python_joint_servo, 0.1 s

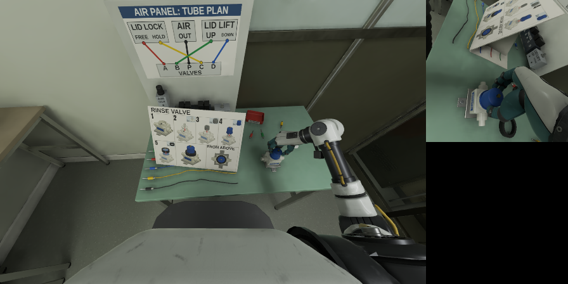R joints 7 41 108 74 -87 -52, 404 -310 946, 0 0 -100, 36 93 0, 38, tips 15 19 125, 24 73 126, 6 72 126, -10 40 66, -21 39 60. Torso joints 442. Base. Camera 63 -5 1533, 56 0 -83, 0 -100 0
arm.servo_j([0.114, 0.721, 1.877, 1.292, -1.525, -0.906])
arm.gripper.move(0.038)
arm.move_thumb(0.015, 0.019, 0.125)
arm.move_index(0.024, 0.073, 0.126)
arm.move_middle(0.006, 0.072, 0.126)
arm.move_ring(-0.010, 0.040, 0.066)
arm.move_little(-0.021, 0.039, 0.060)
torso.move(0.442)
base.move(0.000, 0.000, 0.000)

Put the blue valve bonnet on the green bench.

arm.servo_j([0.113, 0.711, 1.868, 1.281, -1.523, -0.918])
arm.gripper.move(0.022)
arm.move_thumb(0.015, 0.018, 0.124)
arm.move_index(0.024, 0.071, 0.125)
arm.move_middle(0.006, 0.070, 0.125)
arm.move_ring(-0.010, 0.040, 0.065)
arm.move_little(-0.021, 0.039, 0.059)
